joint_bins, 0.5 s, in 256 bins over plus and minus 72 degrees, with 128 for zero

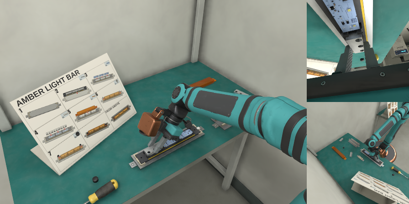R joints 12 -12 129 39 73 -113, 494 43 42, 5 61 -79, -100 8 0, 25. Camera 26 399 732, 62 -47 -63, -61 -79 -1

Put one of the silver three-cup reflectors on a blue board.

128 128 128 128 128 128 88
